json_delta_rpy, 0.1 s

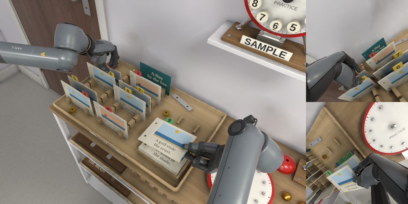R 593 -186 114, -28 93 -22, 12 -19 -97, 0, tips 16 41 123, 24 55 125, 6 54 124, -13 42 57. L 650 218 156, 10 2 -99, -99 -11 -10, 13, tips 17 -32 123, 25 -62 125, 6 -61 124, -13 -41 66. Base. Camera 252 -340 727, 50 43 -75, 67 -74 2

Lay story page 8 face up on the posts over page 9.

{"right": {"position": {"x": 0.1, "y": -0.1, "z": -2.4}, "index": {"index_x": -1.0, "index_y": -1.3, "index_z": -1.1}, "ring": {"ring_x": -0.2, "ring_y": 1.8, "ring_z": -1.4}}, "left": {"position": {"x": 0.2, "y": 0.0, "z": -6.2}}}
